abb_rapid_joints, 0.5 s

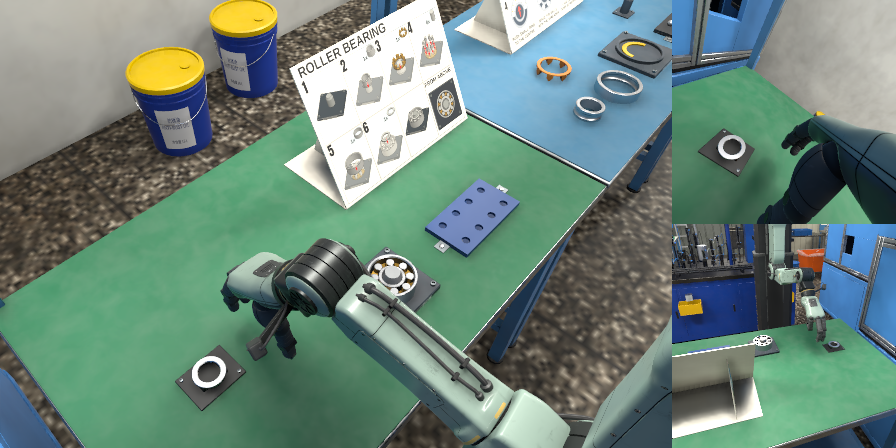R joints -13 -9 116 -6 -70 9, 506 95 90, 0 -1 -100, 100 7 0, 102, tips 19 -4 149, 31 117 150, 8 117 150, -14 49 79. Torso joints 750. Camera 108 288 818, 50 -43 -76, -64 -77 1
MoveAbsJ [-12.7,-8.9,115.7,-6.0,-70.2,9.0], vmax, fine, tool0;
g_MoveTo 102.2;
Set_thumb [19.4,-4.3,148.9];
Set_index [31.0,116.9,149.7];
Set_middle [8.1,117.0,149.7];
Set_ring [-13.8,48.6,79.3];
Set_torso [750.1];

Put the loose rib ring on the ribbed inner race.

MoveAbsJ [-26.1,-2.6,108.9,-13.4,-71.5,21.6], vmax, fine, tool0;
Set_thumb [19.5,-5.0,149.0];
Set_index [31.1,116.7,149.8];
Set_middle [8.1,117.4,149.7];
Set_ring [-13.8,48.4,78.5];
